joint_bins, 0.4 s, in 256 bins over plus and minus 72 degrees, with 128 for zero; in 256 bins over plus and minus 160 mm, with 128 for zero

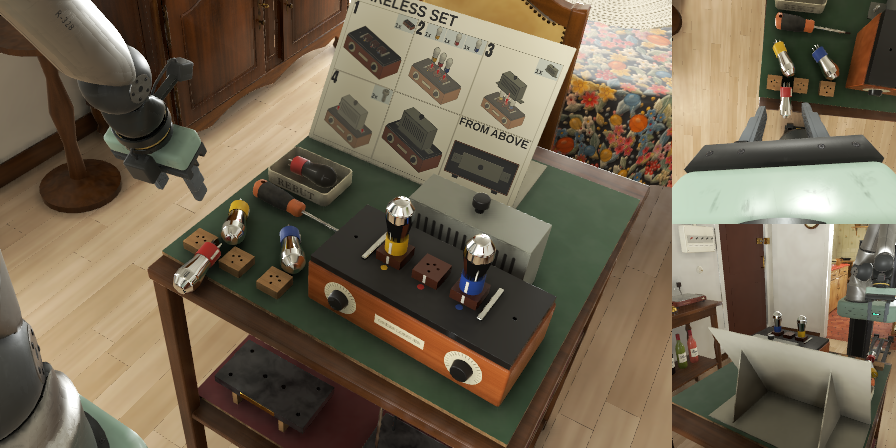R joints -56 17 -34 135 23 10 172, 435 157 194, 37 6 -93, 18 -98 1, 50. Torso joints 585. Camera -85 -407 794, 64 38 -67, 54 -84 3

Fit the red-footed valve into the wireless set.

133 133 131 122 121 140 77 117 128
